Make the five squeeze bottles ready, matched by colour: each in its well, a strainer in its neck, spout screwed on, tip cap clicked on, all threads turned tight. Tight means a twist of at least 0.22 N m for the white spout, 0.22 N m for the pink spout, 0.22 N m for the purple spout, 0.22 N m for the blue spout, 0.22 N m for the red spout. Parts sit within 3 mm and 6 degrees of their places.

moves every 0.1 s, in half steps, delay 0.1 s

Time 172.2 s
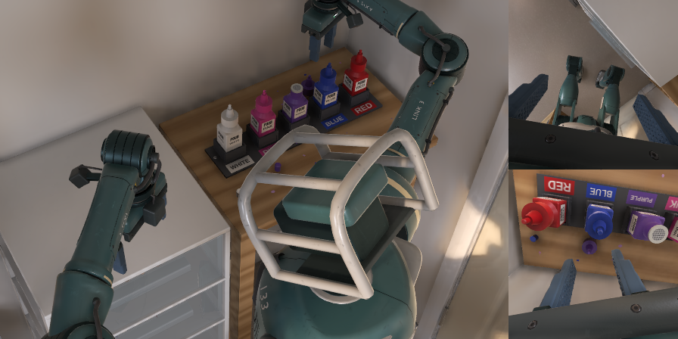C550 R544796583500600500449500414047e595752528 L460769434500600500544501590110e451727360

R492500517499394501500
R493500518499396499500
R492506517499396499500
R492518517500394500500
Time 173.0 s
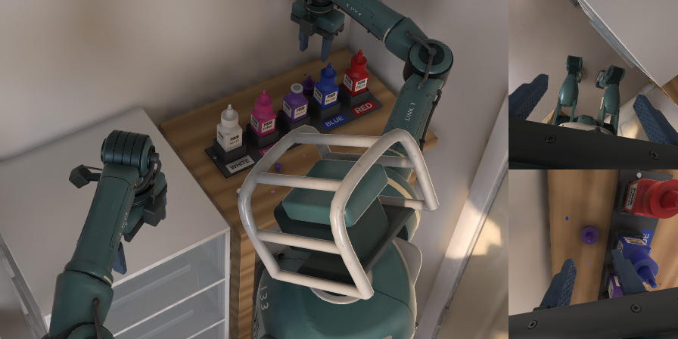C550 R541806590500600500584500446047e590760534 L460769434500600500544501590110e451727360

R496570507499416499500
R497550503499440501500e501516501
R500526500500466500500e500498500
R501510499500486500500
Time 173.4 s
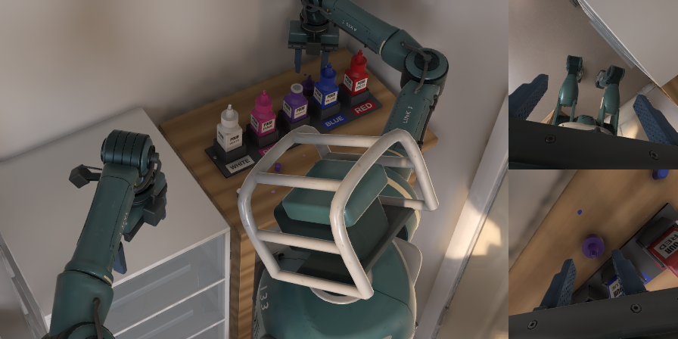C550 R540819591500600500600500497047e590767535 L460769434500600500544501590110e451727360

hold
hold
hold
R499516501
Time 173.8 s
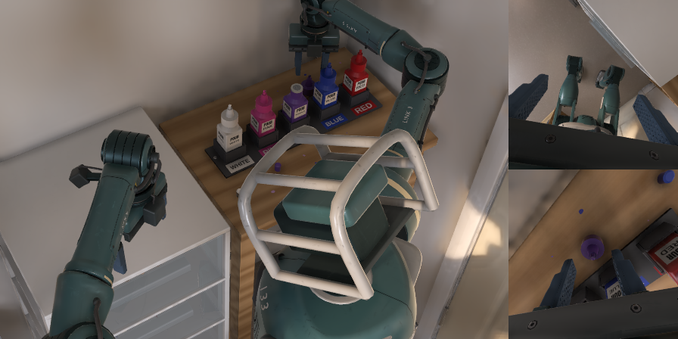C550 R540820591500600500600500500047e590767535 L460769434500600500544501590110e451727360

R499536501
R499552501
R500554500
R500544500
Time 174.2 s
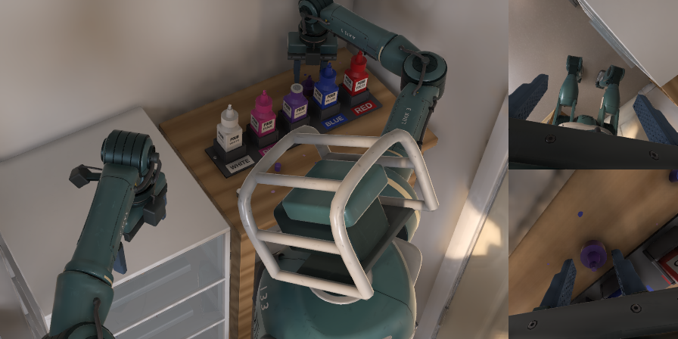C550 R540828591500600500600500500047e590770535 L460769434500600500544501590110e451727360

R500530500
R500514500
R500504500
hold
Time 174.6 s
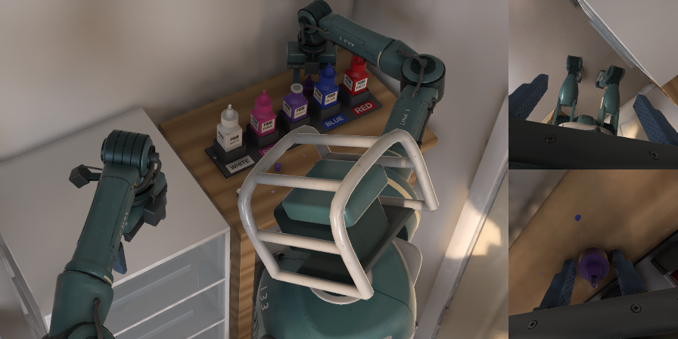C550 R540833591500600500600500500047e590772536 L460769434500600500544501590110e451727360

R500500500500500500478
hold
hold
hold
hold
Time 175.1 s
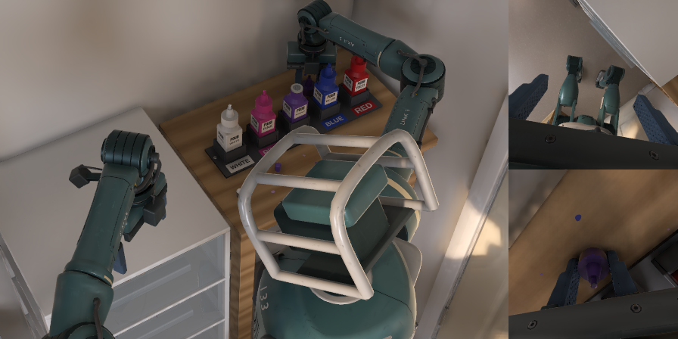C550 R540833591500600500600500500035e590772536 L460769434500600500544501590110e451727360

hold
R500486500
R500468500500498500500
R500440500500490500500
R499420496500478500500
R493408479500460500500
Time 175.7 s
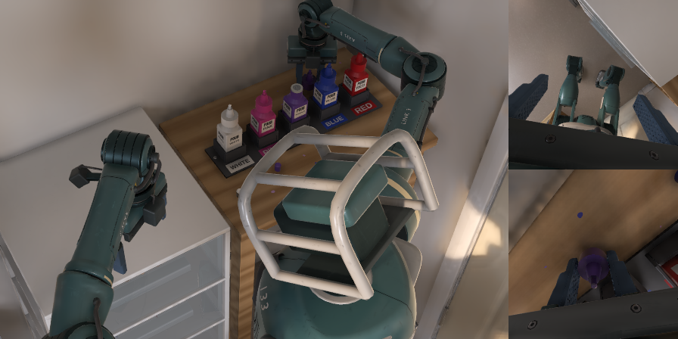C550 R540827591500600500600500503035e590770535 L460769434500600499544501590110e451727360

R484404459500446500500
R475406434499438499500
R468416416499436499500
R466438409497438500500
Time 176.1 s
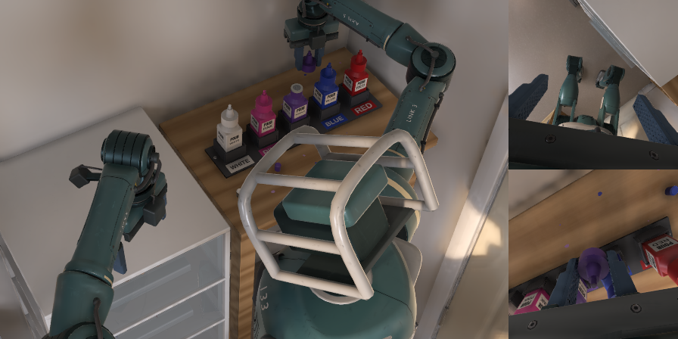C550 R537807583500600500592500538035e592761533 L460769434500600499544501590110e451727360

R469462411497444500500
R477484435499458501500
R485496458499474501500
R493502479497488500500
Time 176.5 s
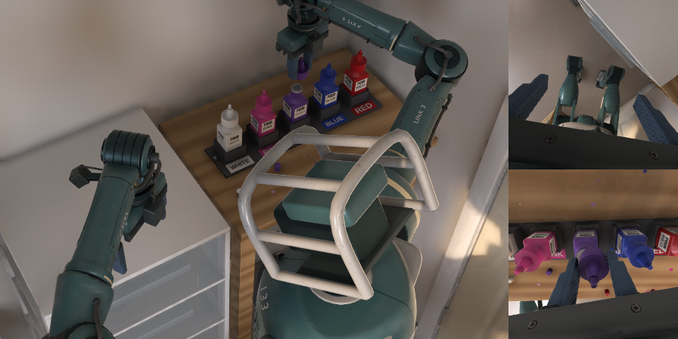C550 R531797566500600501570499571035e596758530 L460769434500600499544501590110e451727360

hold
hold
hold
R499510501501500501500
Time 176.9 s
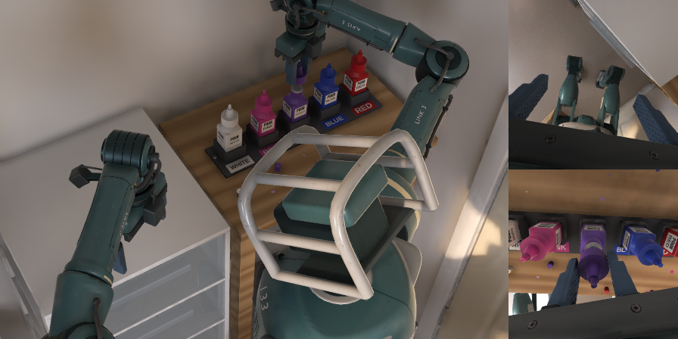C550 R530797563500600500566500575035e596758530 L460769434500600499544501590110e451727360

R499520501
R500530500
R500532500
R500526500
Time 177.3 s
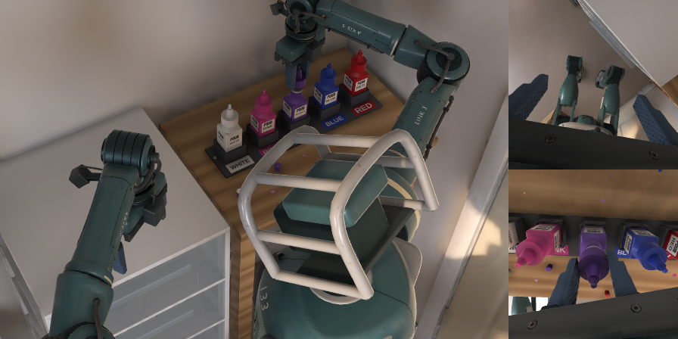C550 R530801563500600500566500575035e597759530 L460769434500600500544501590110e451727360

R500516500
R500508500
hold
hold
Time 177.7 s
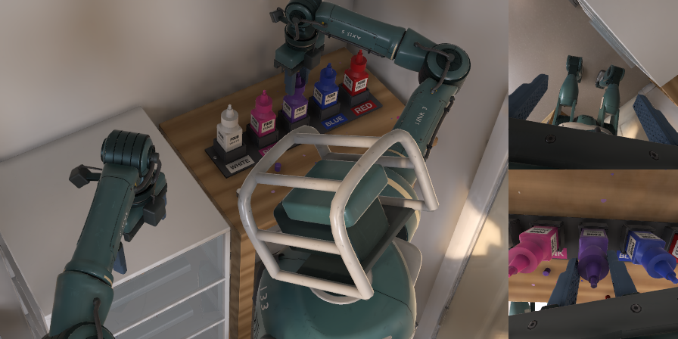C550 R530805563500600500566500575035e597759530 L460769434500600500544501590110e451727360

R500506500
R500510500
R500508500
R500504500500502500500
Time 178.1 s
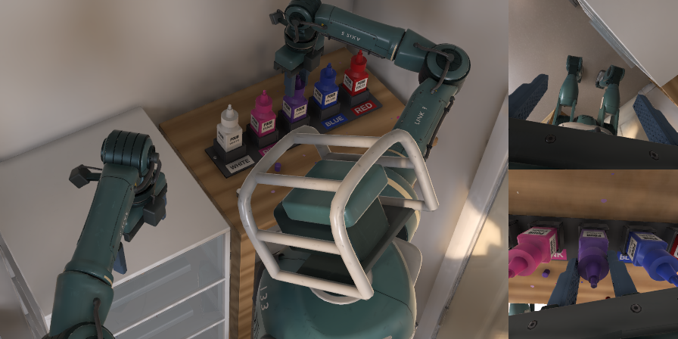C550 R530806563500600500566500575035e597760530 L460769434500600500544501590110e451727360

R500502500500518500500
R500502500500540500500
R500504500500570500500
R500504500500598500500
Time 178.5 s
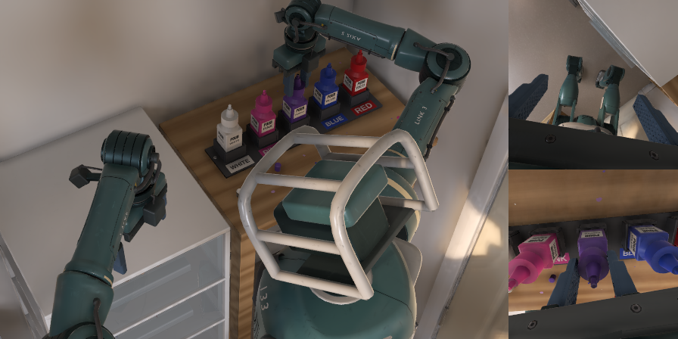C550 R530806563500600500576500565035e597759529 L460769434500600500544501590110e451727360

R500504500501612501500
R500504500501614501500
R499504501501614501500
R499504501501614501500
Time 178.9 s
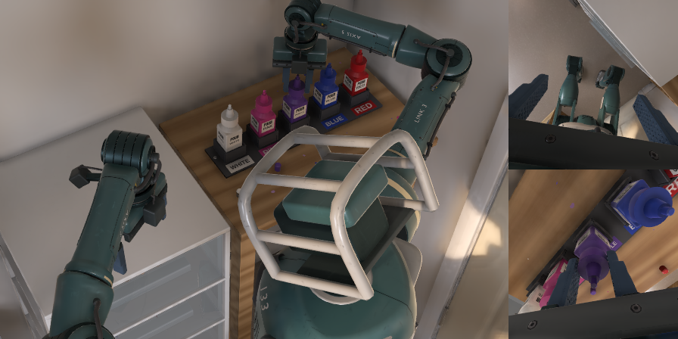C550 R530807563500600500599500486035e597755528 L460769434500600500544501590110e451727360

R499504501501614501500
R499504501501614501500
R499502501501614501500
R499502501503614503500e491464486
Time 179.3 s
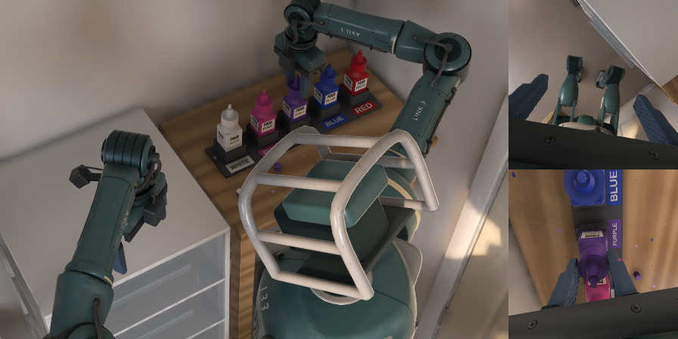C550 R530807563500600499556499417035e596750527 L460769434500600500544501590110e451727360

R499502501504614501500
R497502503503612500500
R497502503503614500500
R497504503504612501500
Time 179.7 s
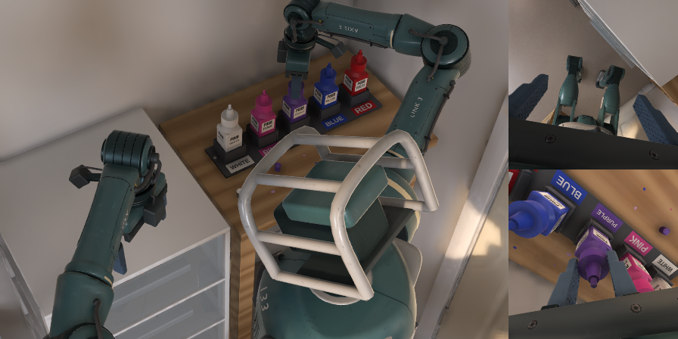C550 R530807563500600499477499403035e594743524 L460769434500600500544501590110e451727360

R499504501504614501500
R500504503503612500500e479458482
R500504503503614500500
R500504503503612500500
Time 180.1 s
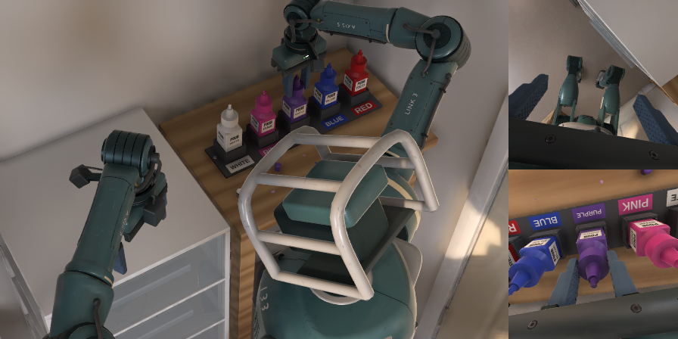C550 R530807563500600500413500451035e590735521 L460769434500600500544501590110e451727360

R500504503503612500500
R499504501501612501500e474470486
R499502501501614501500e483482492
R499502501501614501500e496496499
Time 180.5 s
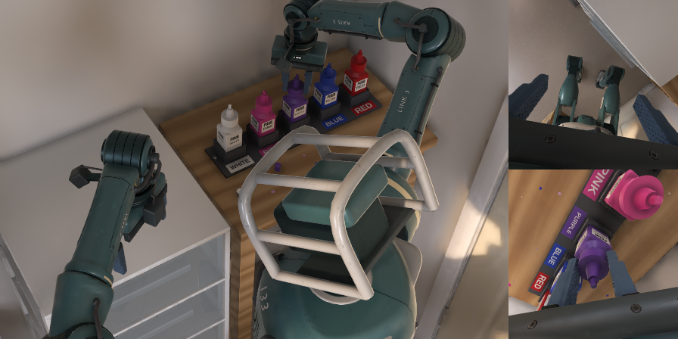C550 R530807563499600500405499531035e585728517 L460769434500600500544501590110e451727360

R500502503501614501500e501504501
R500502503501614501500e503504503
R499502501501614501500e501502501
R499502501501610501500e496496499
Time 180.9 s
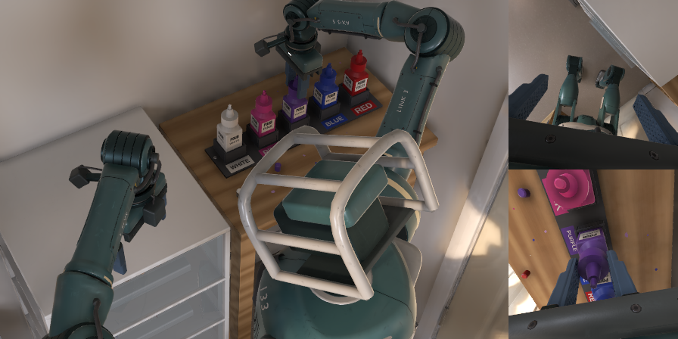C550 R530807563500600500458500591035e584727517 L460769434500600500544501590110e451727360

R499502501501586501500
R499502501501558501500
R499502501501530501500
hold
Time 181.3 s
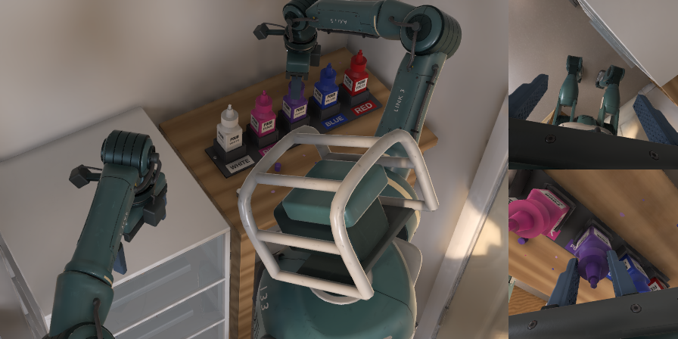C550 R530807563500600500512500599035e582725516 L460769434500600500544501590110e451727360

hold
R499502501500500500510
hold
hold
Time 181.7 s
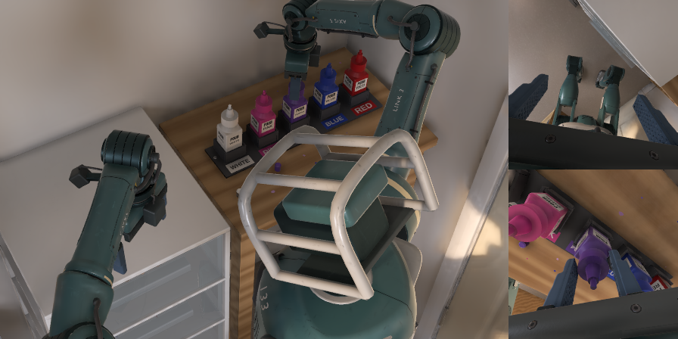C550 R530807563500600500514500599045e581725516 L460769434500600500544501590110e451727360

hold
R501500499501494501500
R500500500500466500500
R501500501500434500500
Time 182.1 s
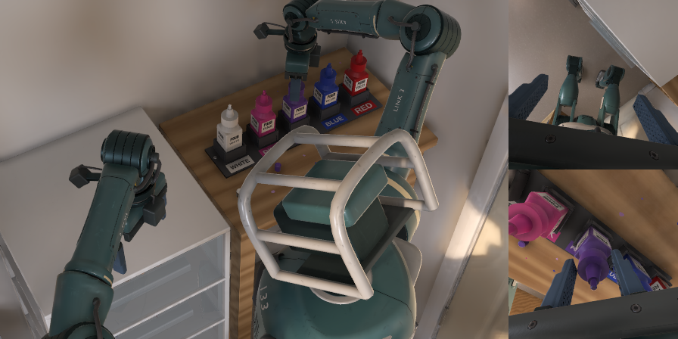C550 R530807563500600500510500600045e582725516 L460769434500600500544501590110e451727360

R501500501500410500500
R500500500499394499500
R500500500499386499500
R500500500499386499500
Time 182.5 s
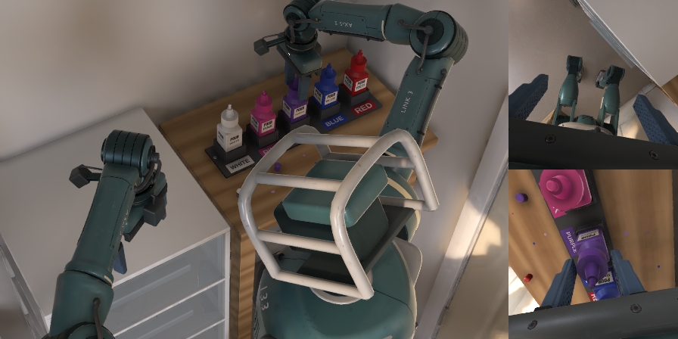C550 R530807563500600500445500583045e587731519 L460769434500600500544501590110e451727360

R500500500500386500500
R500500500500386500500
R500500500499386499500
R500500500499386499500
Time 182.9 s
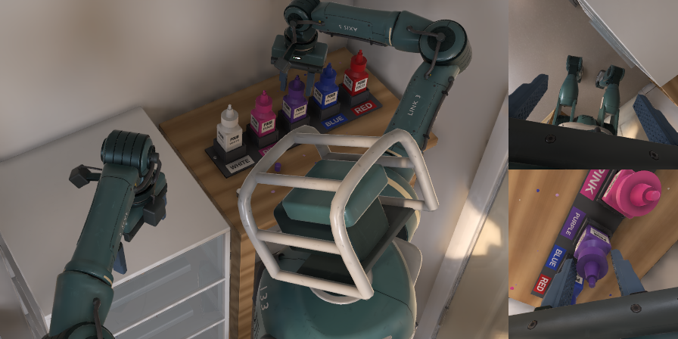C550 R530807563499600500401499515045e592739522 L460769434500600500544501590110e451727360

R500502500499386499500
R500500500500386500500
R500500500500386500500
R500500500499388499500
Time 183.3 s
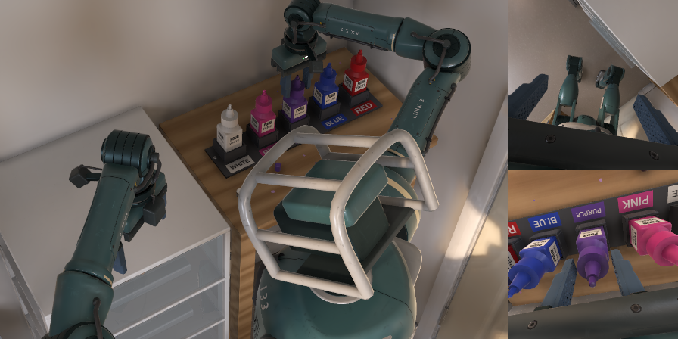C550 R530807563499600501423500436045e595747525 L460769434500600500544501590110e451727360

R500502500499386499500
R500500500499384499500
R501500499499386499500
R500500500500388500500
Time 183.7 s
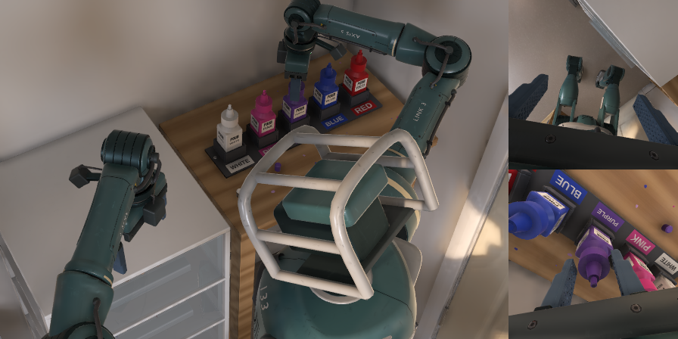C550 R530807563500600500495500400045e596753528 L460769434500600500544501590110e451727360

R500500500500400500500
R500500500499416499500
R500500500499450499500
R500502500500482500500
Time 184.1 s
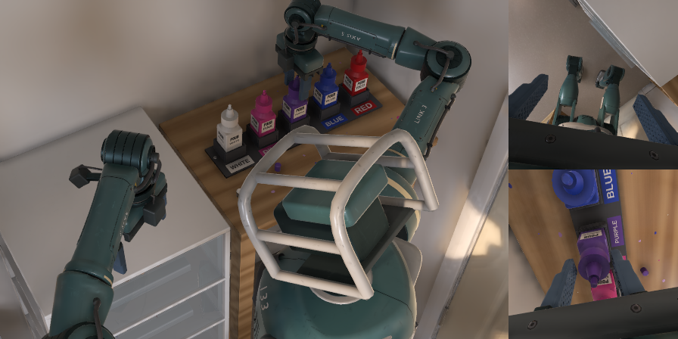C550 R530807563500600500559500419045e597757529 L460769434500600500544501590110e451727360

hold
R500500500500500500479
hold
R500500500
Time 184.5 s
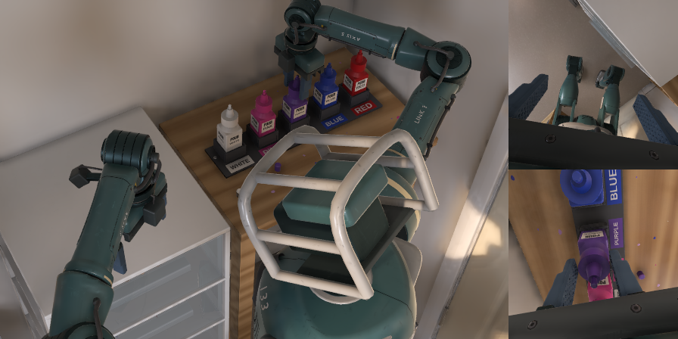C550 R530807563500600500561501421037e597758529 L460769434500600500544501590110e451727360

hold
R500500500500506500500
R500500500500534500500
R500500500500566500500
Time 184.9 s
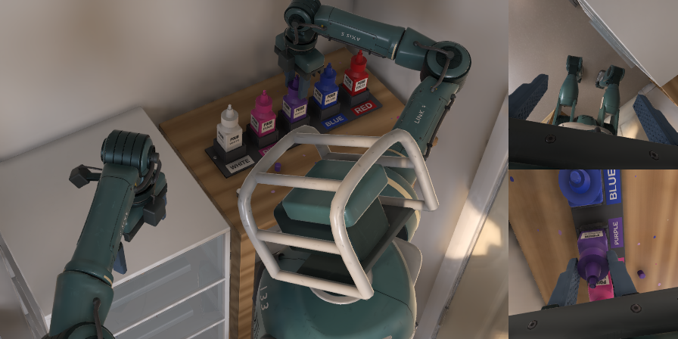C550 R530807563500600500558500418034e597757529 L460769434500600500544501590110e451727360

R500500500501590501500
R500500500501606501500
R500500500501614501500
R499500501501614501500
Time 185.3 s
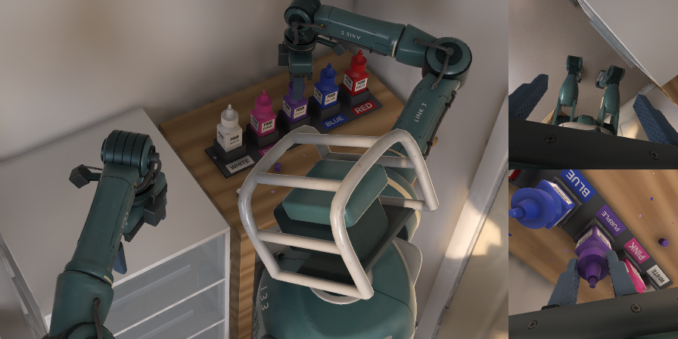C550 R530808563500600500493500400034e597754528 L460769434500600500544501590110e451727360

R499500501501614501500
R499500501501616501500
R499500501501614501500
R499500501503614500500
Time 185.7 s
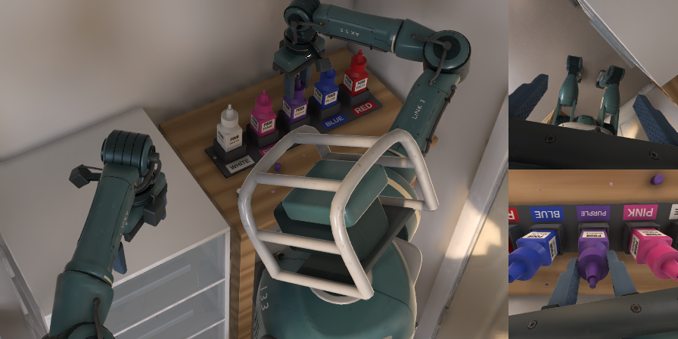C550 R530808563500600499421500438034e595749526 L460769434500600500544501590110e451727360

R499500501503614500500
R499500501503616503500
R499500501503616503500
R499500501501614501500
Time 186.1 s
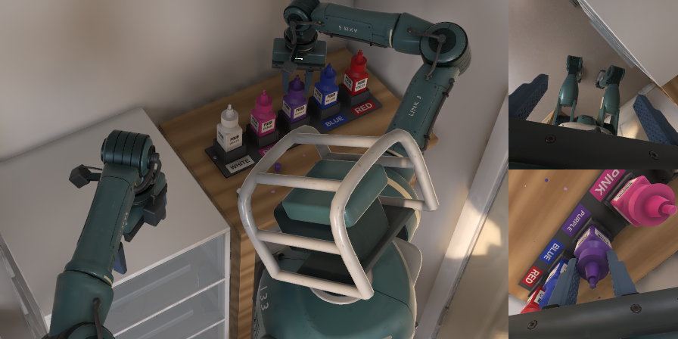C550 R530808563500600500401500517034e593742524 L460769434500600500544501590110e451727360

R499500501503614500500
R499500501503614500500
R499500501501614501500
R499500501503612503500
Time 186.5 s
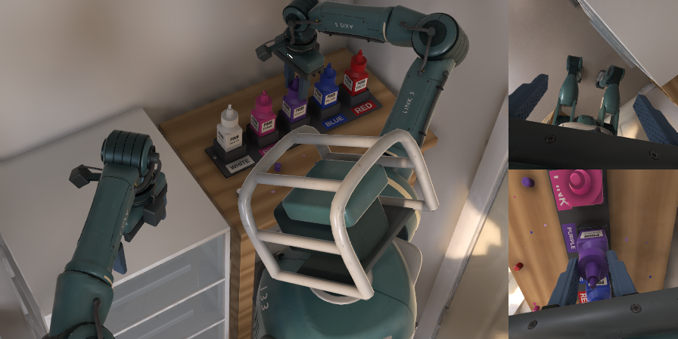C550 R530808563500600499446501584034e588733520 L460769434500600500544501590110e451727360

R499500501504600501500
R499500501503584500500e480476486
R500500503503550500500
R500500503501518501500
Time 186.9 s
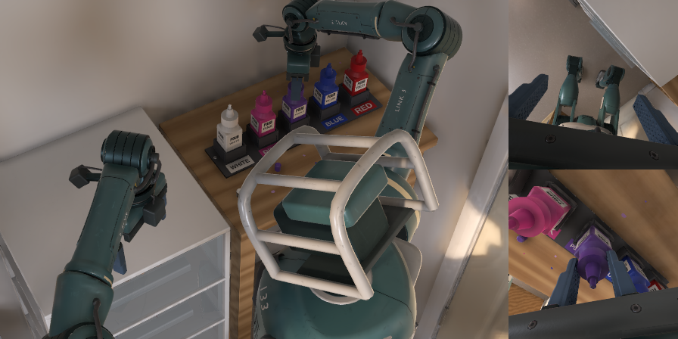C550 R530808563500600499511501599034e583727517 L460769434500600500544501590110e451727360

hold
hold
R499500501503498500511
hold
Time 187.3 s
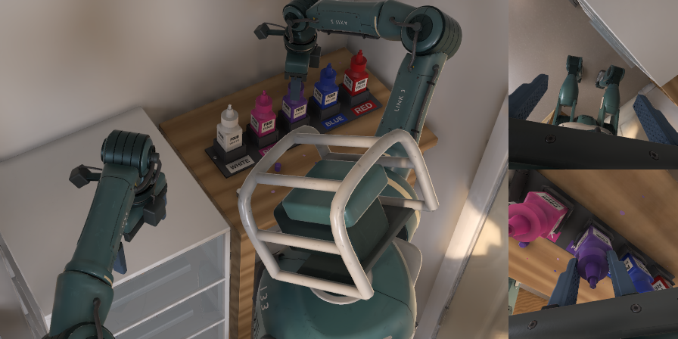C550 R530808563500600499514501599036e582726517 L460769434500600500544501590110e451727360

R500500500
hold
R501500501500494500500
R500500500500468500500
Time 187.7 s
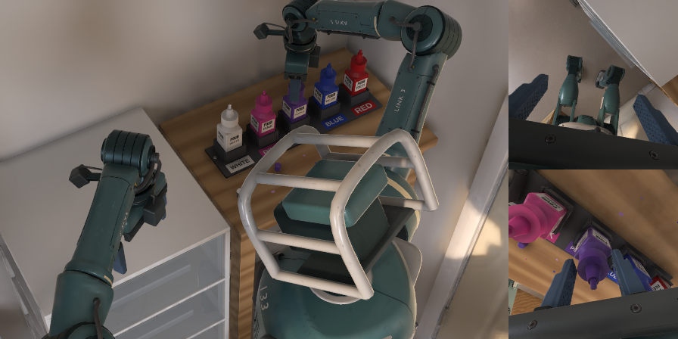C550 R530808563500600500513500599045e582726516 L460769434500600500544501590110e451727360

R500500500500436500500
R500500500499408501500
R501500499499392499500
R500500500499386499500
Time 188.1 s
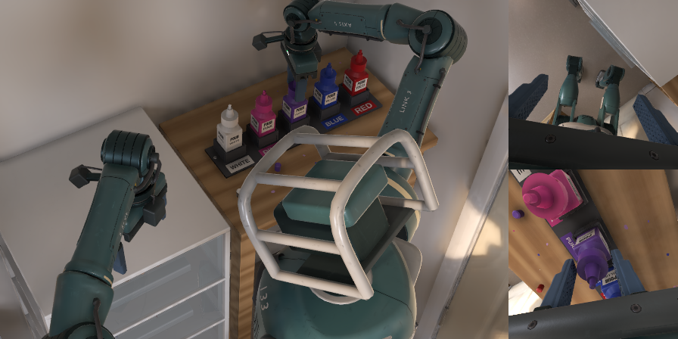C550 R530808563499600500473500596045e586730518 L460769434500600500544501590110e451727360

R500500500499388499500
R500500500499386499500
R500502500500386500500
R500502500500386500500
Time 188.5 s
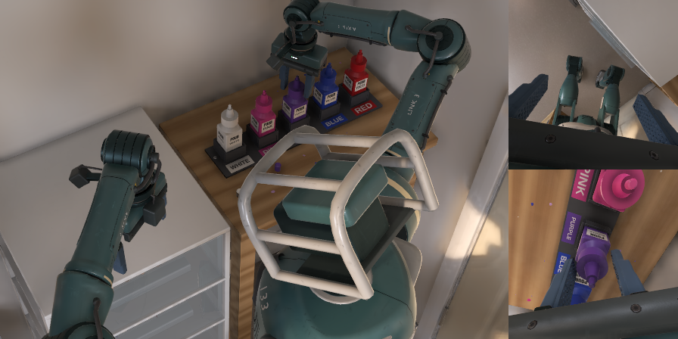C550 R530808563500600500406500535045e592738522 L460769434500600500544501590110e451727360

R500500500499386499500
R500500500499386499500
R501500501499386499500
R500500500500386500500
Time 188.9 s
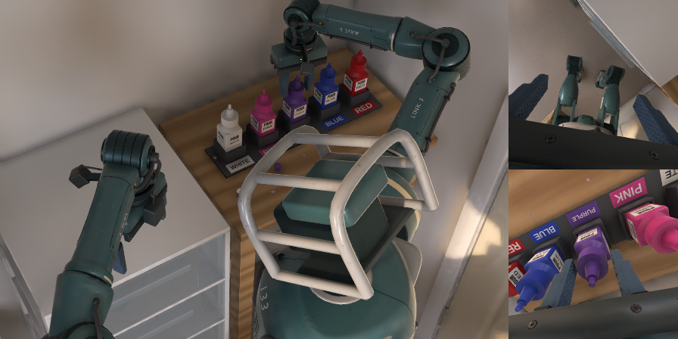C550 R530808563500600500411500454045e595746525 L460769434500600500544500590110e451727360

R500500500500386500500
R501500499499386499500
R500500500499386499500
R500500500499386499500
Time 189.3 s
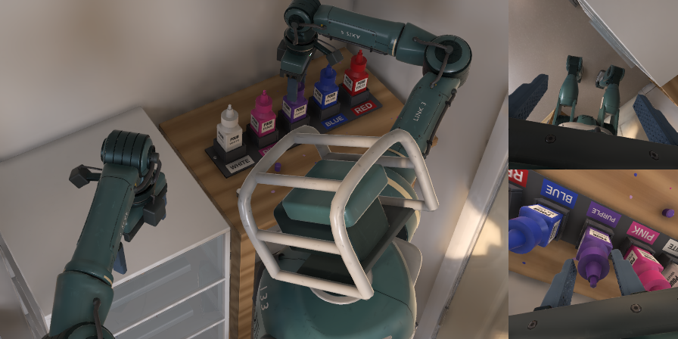C550 R530808563500600500475500403045e596752527 L460769434500600500544501590110e451727360

R500502500500388500500
R500502500500400500500
R500500500499418499500
R500500500499450499500
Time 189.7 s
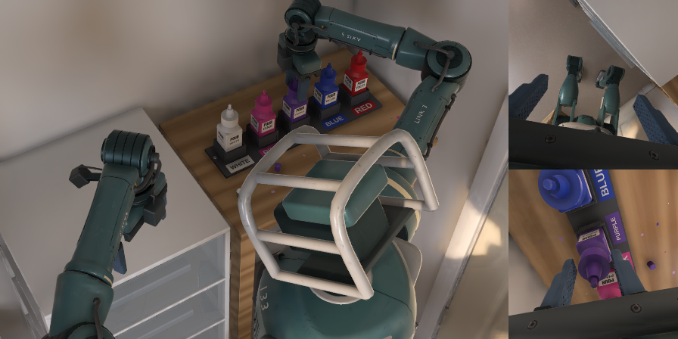C550 R530808563500600501549501413045e597757529 L460769434500600500544501590110e451727360

R500500500
hold
R500500500500500500479
R500500500
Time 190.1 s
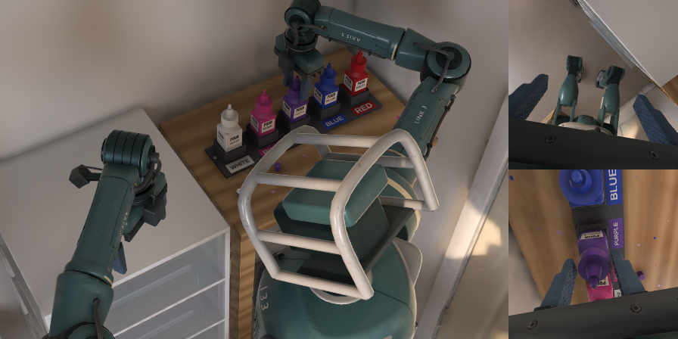C550 R530808563500600500561500421045e597758529 L460769434500600500544501590110e451727360

hold
hold
R500500500500504500500
R500500500500524500500
